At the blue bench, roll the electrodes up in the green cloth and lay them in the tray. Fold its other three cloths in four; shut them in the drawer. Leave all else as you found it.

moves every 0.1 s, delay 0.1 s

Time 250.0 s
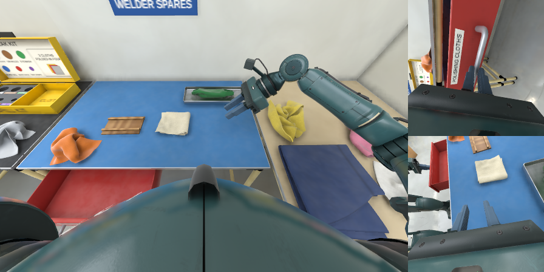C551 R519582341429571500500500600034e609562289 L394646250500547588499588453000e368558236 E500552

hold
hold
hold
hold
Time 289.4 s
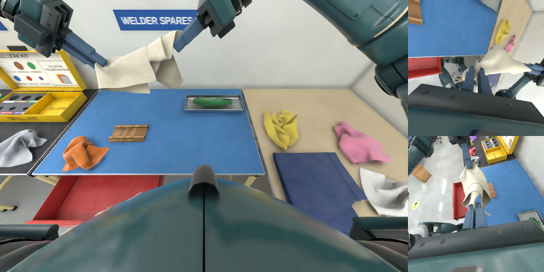C551 R484529336423564500500500600002e589526307 L438541336564576500576436500010e376535276 E500552

R502493498500500493500 L503509500e498500495
R501496499
hold
hold
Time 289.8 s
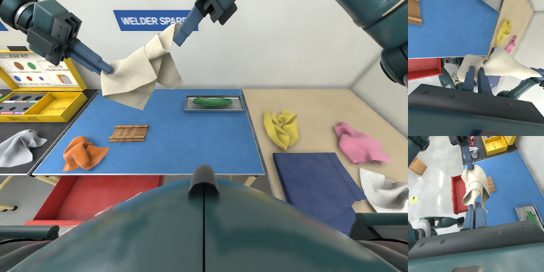C551 R485527336429570500500500600002e586520307 L439544336564576500576436500010e375536275 E500552

hold
hold
hold
L499500500500500500510
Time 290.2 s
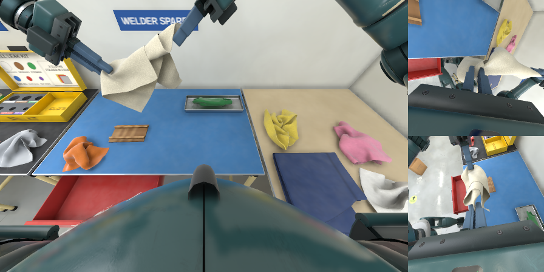C551 R484527336429570500500500600002e586520307 L439544336564576500576436500010e375536275 E500552

L498500500500500500524
L496499500
L494497500
L491497500502502500500
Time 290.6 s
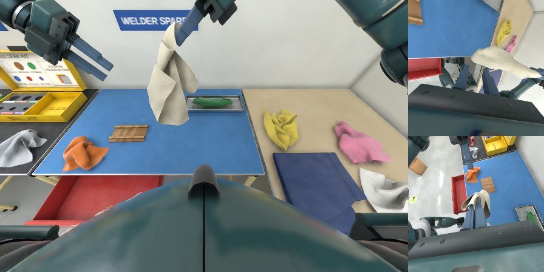C551 R484527336429570500500500600002e586520307 L438544336564576500576436500034e375536275 E500552

L489499500505504499500
L486500500507507498500
L482500500509510497500
L481501501510511497500
